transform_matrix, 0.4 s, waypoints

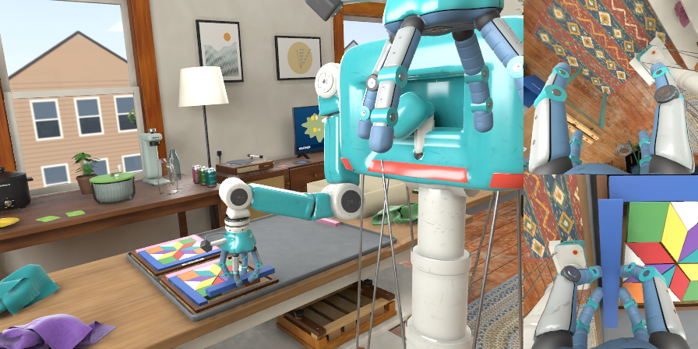R 311 -323 56, -1 -3 -100, -74 -67 3, 32, tips 0 -22 123, 23 0 123, 0 23 122, -22 0 122. L 498 292 448, 0 1 -100, -1 -100 -1, 126, tips 0 73 123, 73 0 123, 0 -73 123, -73 0 123. Base. Camera 804 466 479, -58 -79 -18, -80 60 -7
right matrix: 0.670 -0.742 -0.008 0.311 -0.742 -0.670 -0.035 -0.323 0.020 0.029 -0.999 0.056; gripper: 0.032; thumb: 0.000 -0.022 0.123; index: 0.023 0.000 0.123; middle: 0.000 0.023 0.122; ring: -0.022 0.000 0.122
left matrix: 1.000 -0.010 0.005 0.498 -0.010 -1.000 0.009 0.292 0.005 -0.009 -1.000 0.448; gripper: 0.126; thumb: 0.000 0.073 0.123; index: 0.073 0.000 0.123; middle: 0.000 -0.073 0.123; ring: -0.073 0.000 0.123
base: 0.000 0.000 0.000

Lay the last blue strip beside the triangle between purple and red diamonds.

right matrix: 0.671 -0.742 -0.004 0.311 -0.741 -0.670 -0.034 -0.323 0.023 0.026 -0.999 0.052; gripper: 0.018; thumb: 0.000 -0.013 0.119; index: 0.009 0.000 0.118; middle: 0.000 0.011 0.118; ring: -0.011 0.000 0.118
left matrix: 1.000 -0.002 0.006 0.497 -0.002 -1.000 0.001 0.291 0.006 -0.001 -1.000 0.448
base: 0.000 0.000 0.001
